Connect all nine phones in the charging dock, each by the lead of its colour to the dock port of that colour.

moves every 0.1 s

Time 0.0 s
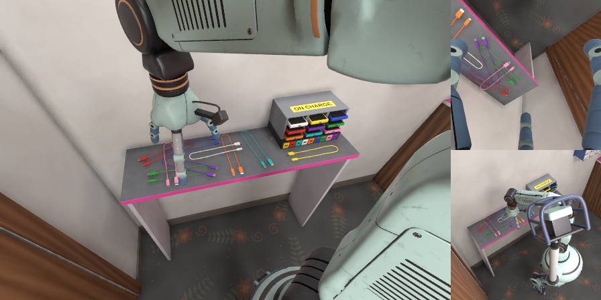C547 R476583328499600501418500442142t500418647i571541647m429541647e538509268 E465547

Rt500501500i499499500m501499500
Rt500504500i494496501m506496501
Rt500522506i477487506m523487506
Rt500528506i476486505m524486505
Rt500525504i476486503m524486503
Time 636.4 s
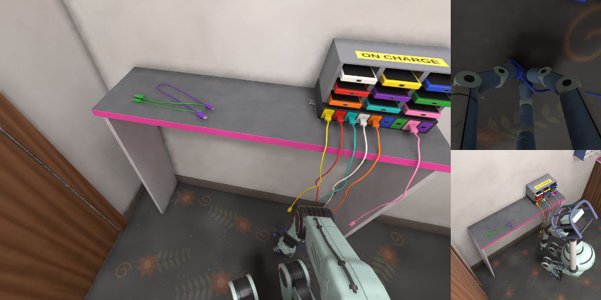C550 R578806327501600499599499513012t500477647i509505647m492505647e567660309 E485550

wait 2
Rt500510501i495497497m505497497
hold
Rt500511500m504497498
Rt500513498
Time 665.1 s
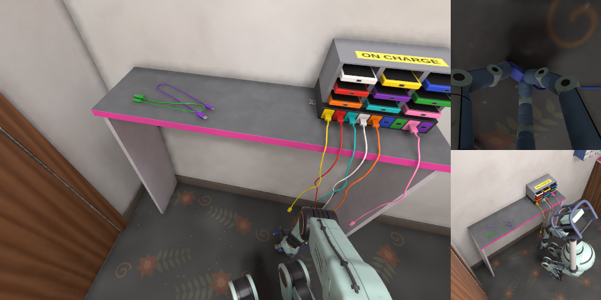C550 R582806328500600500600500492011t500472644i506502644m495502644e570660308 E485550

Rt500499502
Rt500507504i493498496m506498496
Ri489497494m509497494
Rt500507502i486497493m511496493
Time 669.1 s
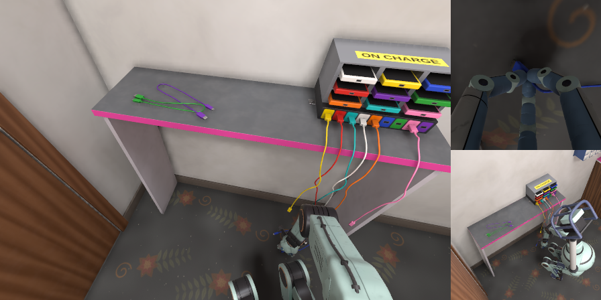C550 R582805328500600500600500492000t500495644i508506647m497508645e570658309 E485550

Rt500517491i492488493
Rt500510496i493487493m507487493
hold
Rt500490505
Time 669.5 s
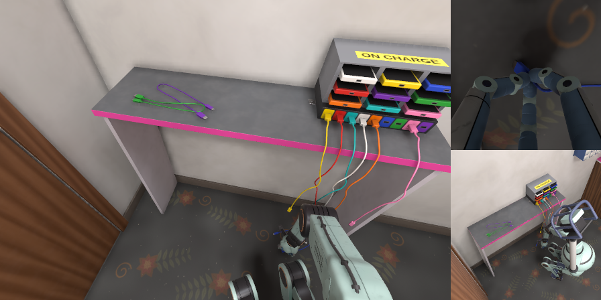C550 R582805328500600500600500492000t500497643i509507648m496509646e570658309 E485550

Rt500484507i491487492
R499499499t500478508i490488492m509487492
R498495498t500481506i487492492m511492492
R499491498t500494502m512496493
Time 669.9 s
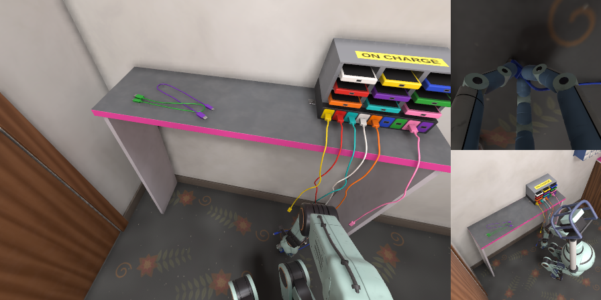C550 R581804328500600500600500492010t500476652i509497645m495499644e570657310 E485550

R500489497t500511497i486496493m512497493
R500490495
R499490495t500518493i487495493
R499492495t500525488i488492492m511495493
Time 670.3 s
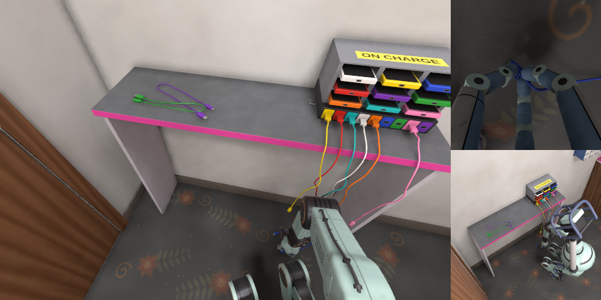C550 R581799326500600500600500492006t500481650i508498646m495500645e570652314 E485550

Rt500526486i488490491
Rt500526485i489488491m511492492
Rt500524485i490488491m512491491
Ri488489490m511492492
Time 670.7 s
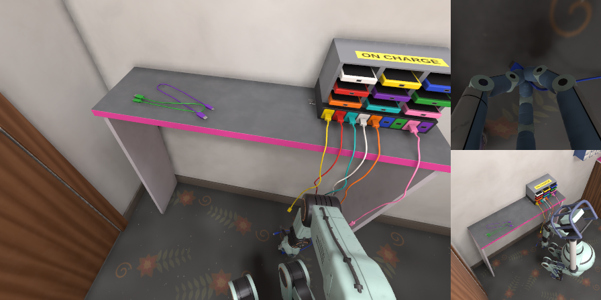C550 R581798326500600500600500492000t500492645i508499646m494504647e571651315 E485550

Rt500509495
Rt500501500
Rt500497502
Rt500497501
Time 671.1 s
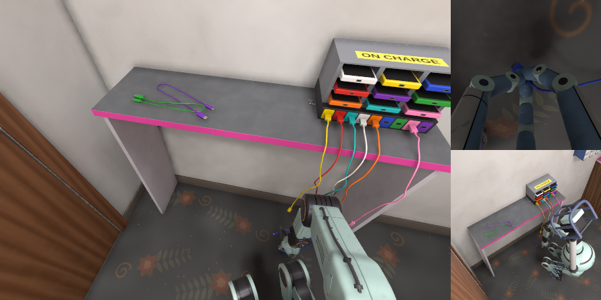C550 R581798325500600500600500492001t500491646i510497646m494504646e571651315 E485550

Ri487491491m510493493
Rt500501500
hold
hold
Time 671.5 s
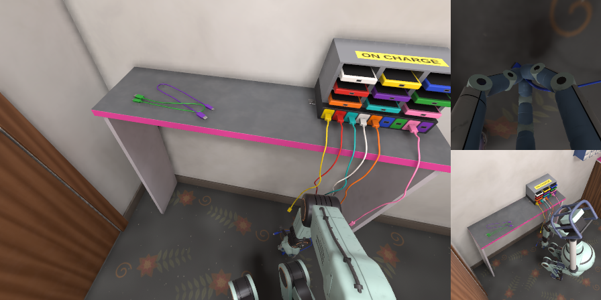C550 R581798325500600500600500492003t500489647i510494645m495502646e571651315 E485550

hold
hold
Rt500502499
Rm509496494
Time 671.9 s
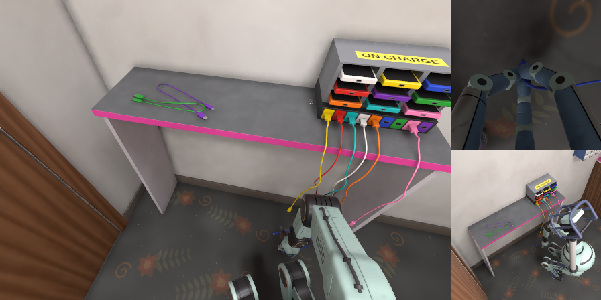C550 R581798325500600500600500492004t500488648i510492644m495500645e571651315 E485550

Rm509496494
Rm509496494
hold
R500501500
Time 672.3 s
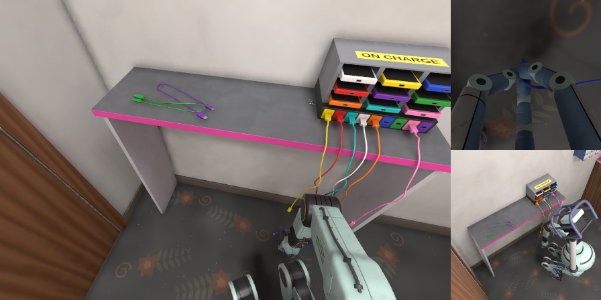C550 R581798325500600500600500492004t500487648i509491644m496499644e571651315 E485550

R500505500
R500507500
R502507500
R505505500
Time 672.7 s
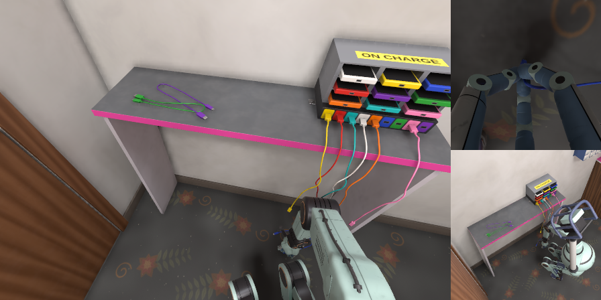C550 R581801325500600500600500492004t500487648i509491644m496499644e571653313 E485550

R508504500
R510504499
R511505500
R509504500
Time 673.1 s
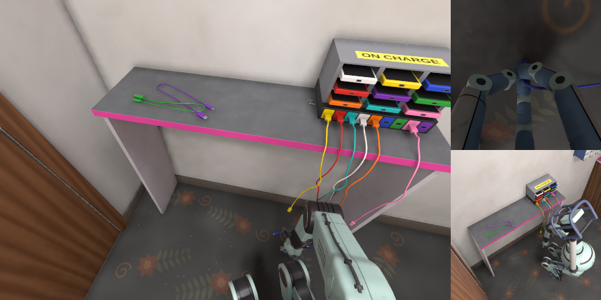C550 R585803325500600500600500492004t500486648i509491643m496499644e573655311 E485550

R505503500m509496495
Rt500506498m509496494
Rt500509497m509495494
Rt500513495
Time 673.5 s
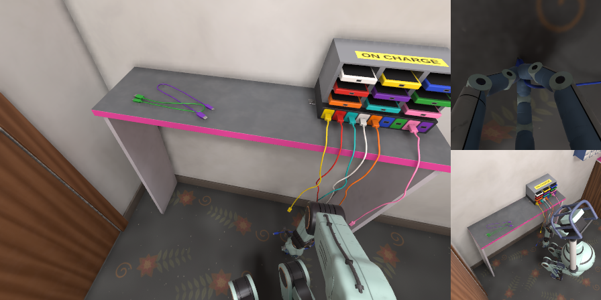C550 R587803325499600500600501492004t500487648i509491644m496499644e574656310 E485550

Rt500495499i501515501m491505502
Rt500492498m493503500
Rt500491498i502513501m491501500
Rt500487500i504513501m491501499
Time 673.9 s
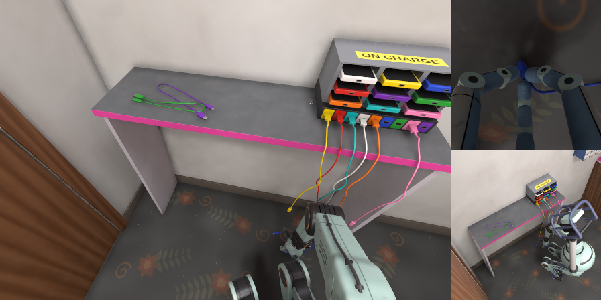C550 R587803325500600500600500492011t500481646i510504644m490503644e574656310 E485550

R500500500t500492501i509508502m490506502
Rt500497501i510506502m492508503
Ri507502501m496506502
Rt500502500i503500501m499504501
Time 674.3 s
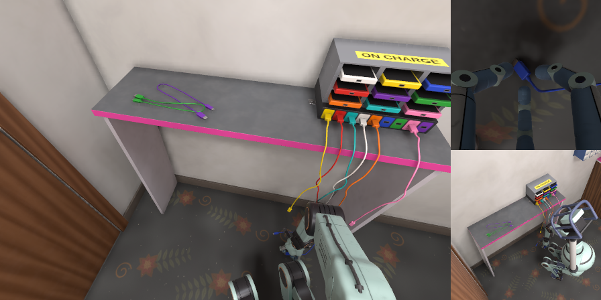C550 R587803325500600500600500492031t500474647i519512646m481509646e574656310 E485550

hold
hold
hold
R499503498500503504500
R497506498501506508500
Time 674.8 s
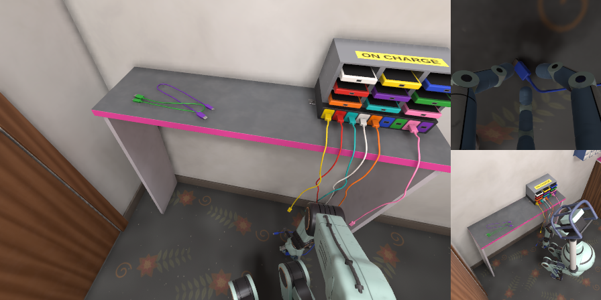C550 R587804325498600500600502490031t500475647i520512647m481511646e575657309 E485550

R496508499501506508500
R496509500501504506500
R498506501
hold
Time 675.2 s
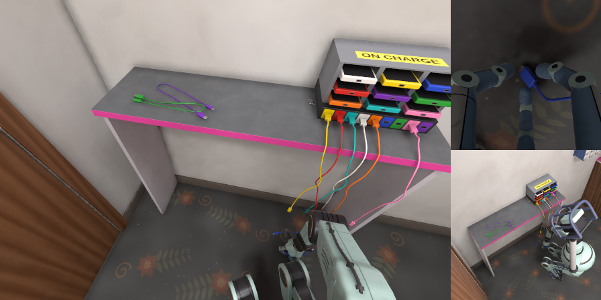C550 R585807325489599502598511484031t500475647i520512647m481511646e577661305 E485550

R500500500500500501500
R500500500
hold
hold
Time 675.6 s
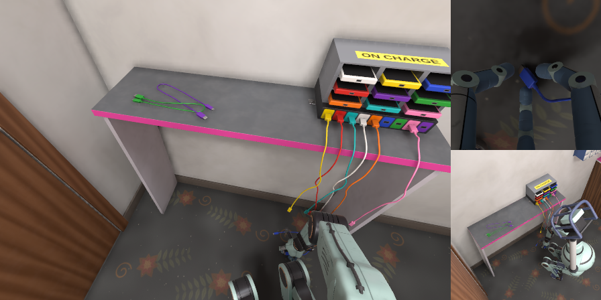C550 R585807325488599502598512484031t500475647i520512647m481511646e577662305 E485550

hold
hold
hold
hold
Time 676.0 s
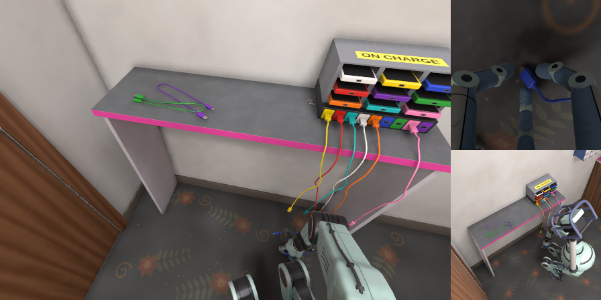C550 R585807325488599502598512484031t500475647i520512647m481511646e577662305 E485550

hold
hold
hold
hold
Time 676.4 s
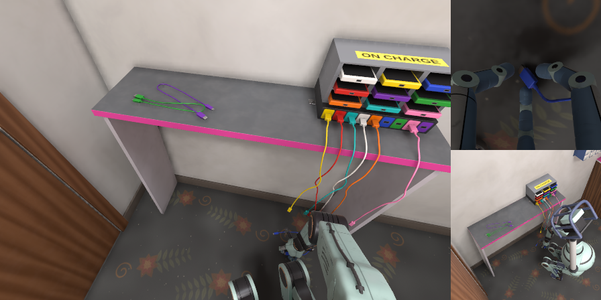C550 R585807325488599502598512484031t500475647i520512647m481511646e577662305 E485550

hold
hold
R500501499
hold
hold
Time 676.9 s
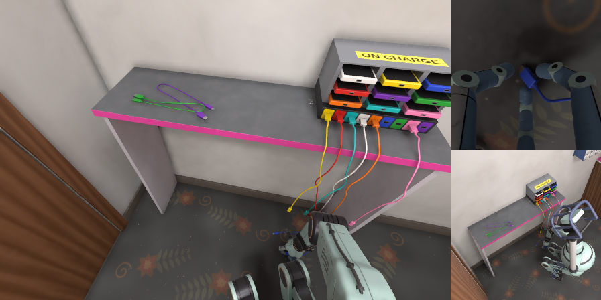C550 R585807324488599502598512484031t500475647i520512647m481511646e577662304 E485550

hold
Rt500514500i497498500m503498500
hold
Rt500512500
hold
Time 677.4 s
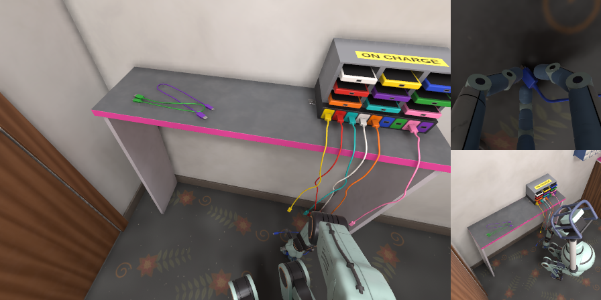C550 R585807324488599502598512484018t500488647i517510647m483510646e577662304 E485550

hold
hold
hold
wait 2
Ri492495500m508496500
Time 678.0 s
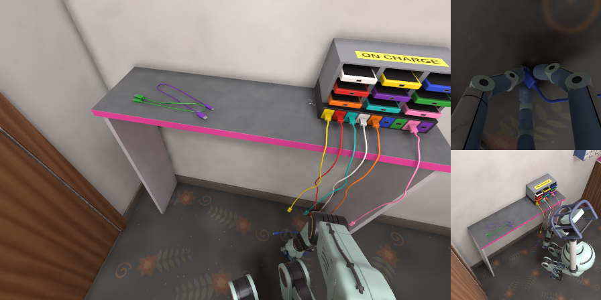C550 R585807324488599502598512484016t500490647i517510647m484509646e577662304 E485550

hold
Ri492496500m508495500
Ri488495497m511495498
Ri485495495m513495496
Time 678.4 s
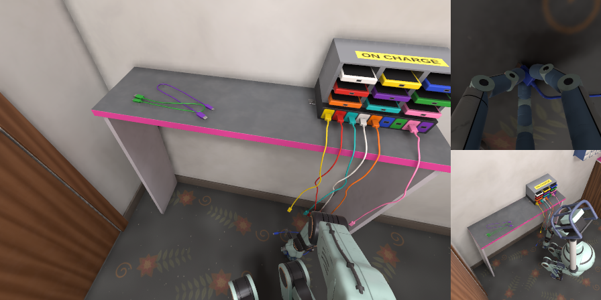C550 R585807324488599502598512484010t500490647i514505649m486505649e577662304 E485550

Ri482495493m517495494
R500500500i479496490m521496490
Ri478499490m522499490
Ri478501489m522502490
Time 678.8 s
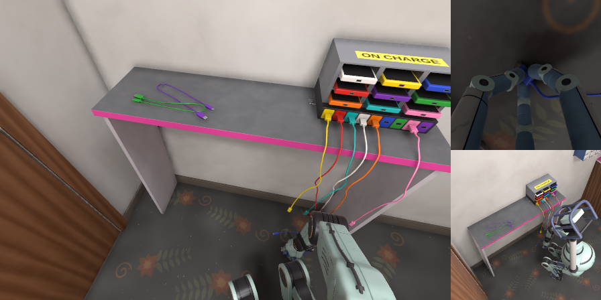C550 R585807324488599502598512484009t500490647i513505649m487504650e577662304 E485550

hold
hold
hold
R500495499
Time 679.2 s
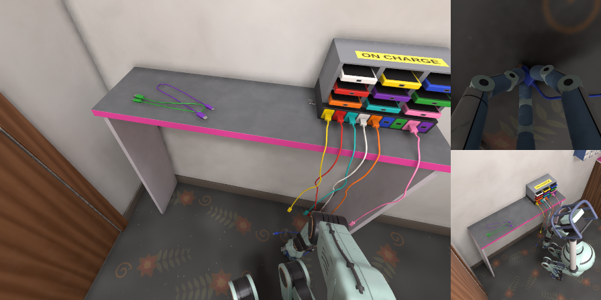C550 R585807324488599502598512484011t500490647i513507649m487507650e577662304 E485550

R499490498
R499484496
R499482493
R499488494
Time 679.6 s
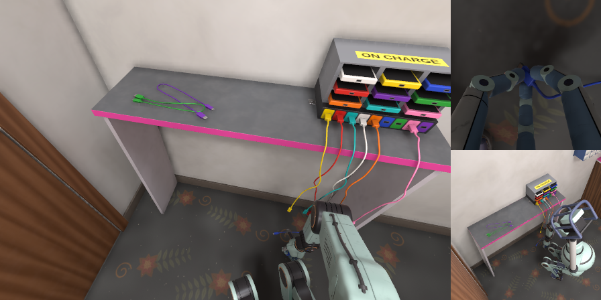C550 R585800322488599502598512484011t500490647i513508649m487508650e578654310 E485550

hold
hold
hold
hold
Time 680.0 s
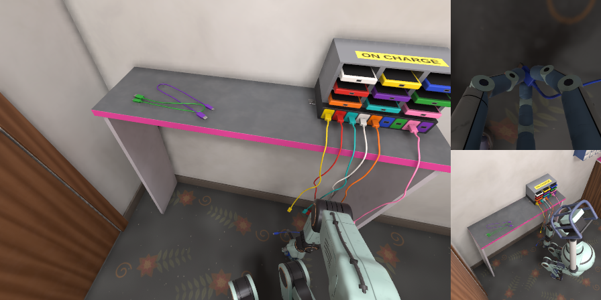C550 R584800322488599502598512484011t500490647i513508649m487508650e578653311 E485550

hold
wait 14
B499501500
B490504500
B476509500
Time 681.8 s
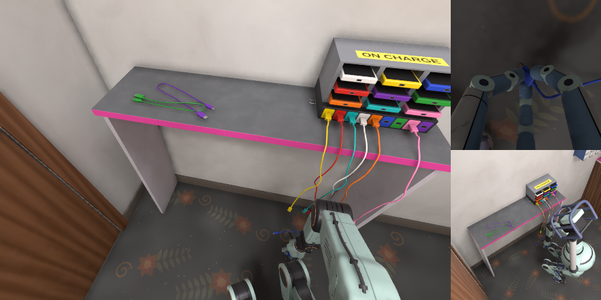C550 R584800321488599502598512484011t500490647i513508649m487508650e578653310 E485550

B463514500
B458517500
B462515500
B473510500
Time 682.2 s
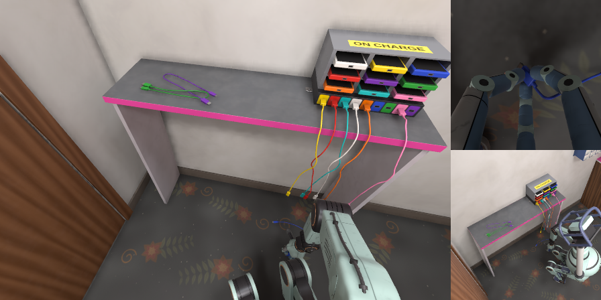C550 R584800322488599502598512484011t500490647i513508649m487508650e579653311 E485550

hold
hold
B500500500
hold
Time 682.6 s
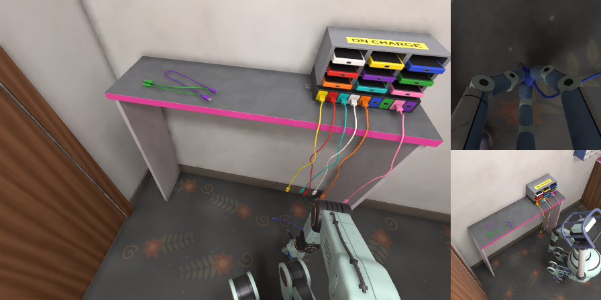C550 R584800322488599502598512484011t500490647i513508649m487508650e578653310 E485550

hold
hold
R499489496
R497476493
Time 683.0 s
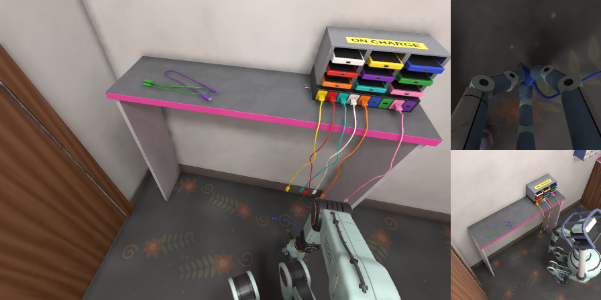C550 R584798321488599502598512484011t500490647i513508649m487508650e579651312 E485550

R496465490497503501500
R496457488493507502500
R497452488492510502500
R497450488491512502500
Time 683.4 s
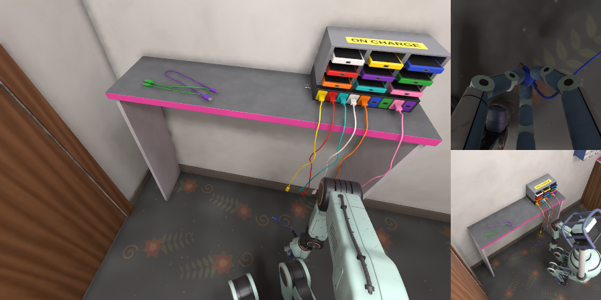C550 R583781317486599497596512475011t500490647i513508649m487508650e580633320 E485550

R498447490491514502500
R499447491492514501500
R500448492493515500500
R501447494493515499500
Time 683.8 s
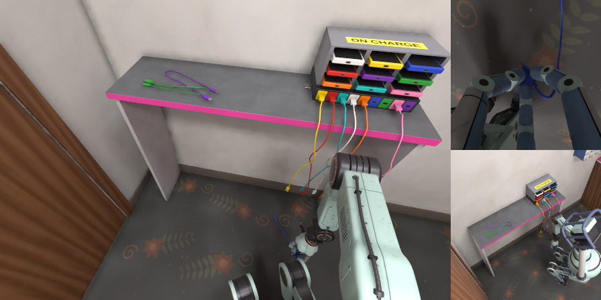C550 R582758313483598489588510454011t500490647i513508649m487508650e583611325 E485550

R502448495493515499500
R502448496494516499500
R502447496494516498500
R502448497495515497500
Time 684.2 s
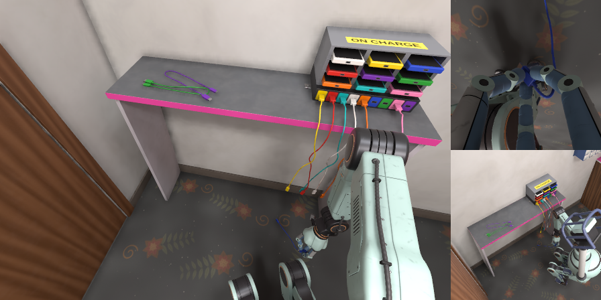C550 R583735311482597485575504434011t500490647i513508649m487508650e583588325 E485550

R502448498496515496500
R502448499496515496500
R503447499497514496500
R503448500499513495500
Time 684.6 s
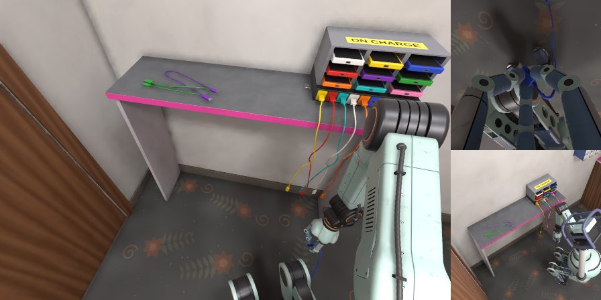C550 R584711310485598485559496419011t500490647i513508649m487508650e580565319 E485550

R502449501500513494500
R502449501501512494500
R503448501502512494500
R503448502504511494500
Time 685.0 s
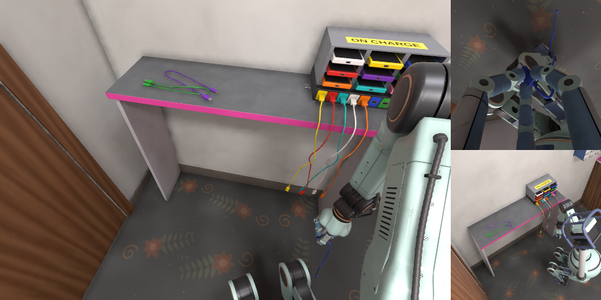C550 R586688311491599490542494409011t500490647i513508649m487508650e572543307 E485550

R503449503505509494500
R503449503506508494500
R504449504505505495500
R504449505503502498500
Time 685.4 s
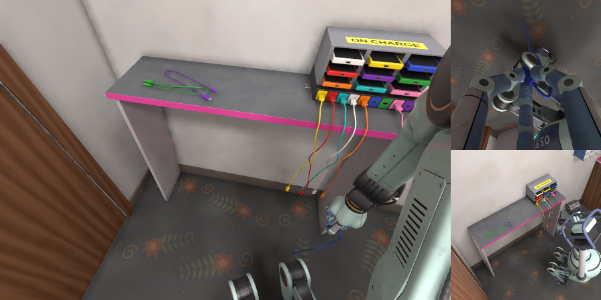C550 R587665312499600499530499405011t500490647i513508649m487508650e562524289 E485550

R505449505501501499500
R505450505
R504455505
R503463505
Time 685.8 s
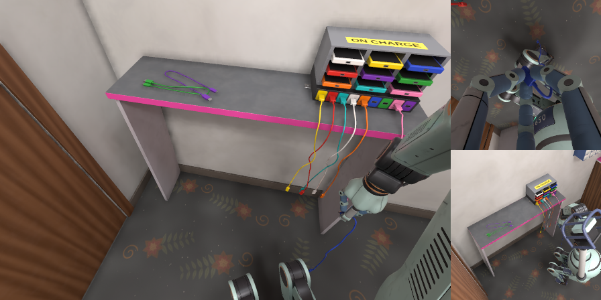C550 R589644314500600501529500404011t500490647i513508649m487508650e554514272 E485550

R502479503
hold
R500500501
hold
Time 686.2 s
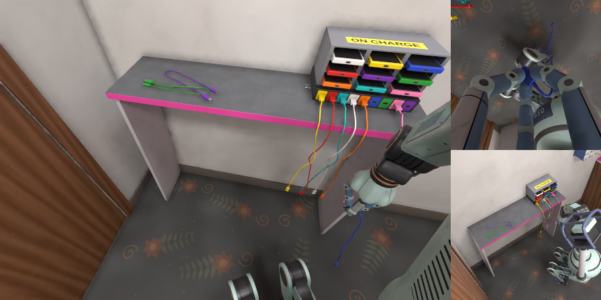C550 R590638315500600500529500404011t500490647i513508649m487508650e552513269 E485550

hold
hold
hold
R500498500
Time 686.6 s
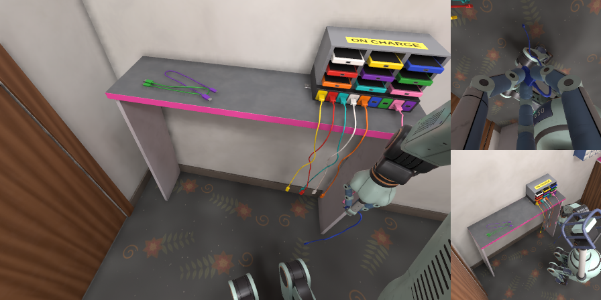C550 R589638315500600500530500404011t500490647i513508649m487508650e552513269 E485550

R500495500e500496499
R500490500e501491499
R500485500e501487498
R500481499e502483496
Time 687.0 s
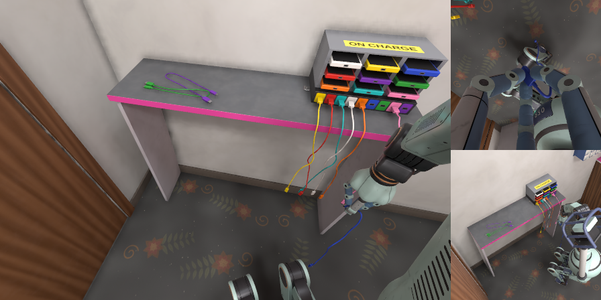C550 R589637316500600500530500404011t500490647i513508649m487508650e552513268 E485550

R501477499e502480495
R501473500e502478493
R500473500e502478493
R500477500e503478496
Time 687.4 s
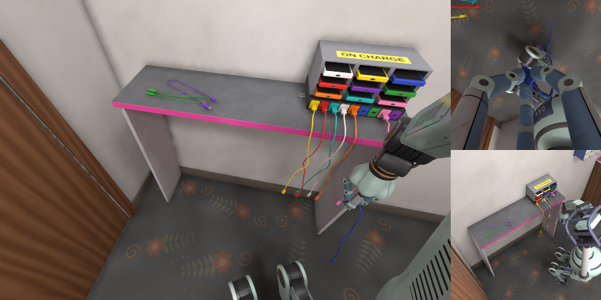C550 R589635318500600500530500404011t500490647i513508649m487508650e551513268 E485550

R500480500e505479498
R500481500e505479499
R500481500e505479499
R500479501e504479499
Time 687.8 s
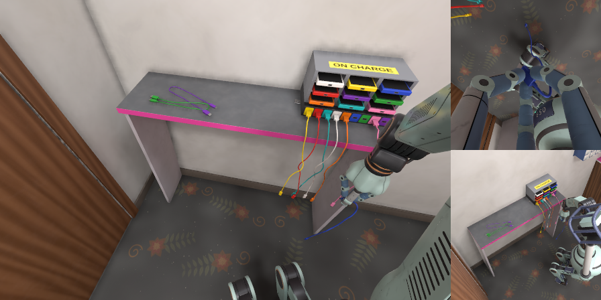C550 R588636321500600500530500404011t500490647i513508649m487508650e552513271 E485550

R500480501e504479499
R499481500e504479500
R499480500e504479499
R500479501e503479499
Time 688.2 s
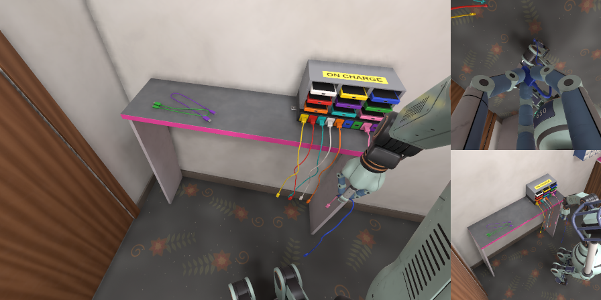C550 R587637324500600500529500404011t500490647i513508649m487508650e553514273 E485550

R500480501e503480500
R500480500e502480499
R500481500e502481499
R500482500e502481500
